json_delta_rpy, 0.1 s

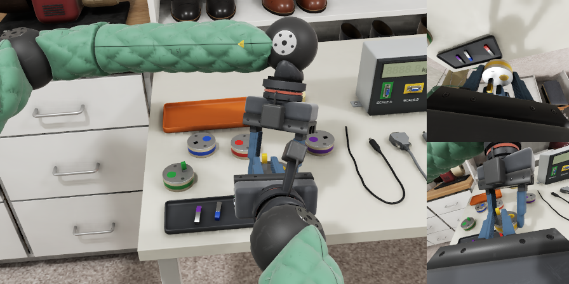R 577 584 119, -9 97 -23, 100 8 -3, 17. L 589 602 90, -13 -47 -87, 91 -41 9, 59. Camera 552 14 585, -8 80 -59, 100 6 -5

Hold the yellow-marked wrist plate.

{"right": {"position": {"x": 0.5, "y": -10.9, "z": 2.0}, "rotation": {"roll": 0.2, "pitch": 2.2, "yaw": -0.7}}, "left": {"grip": 0.45}}
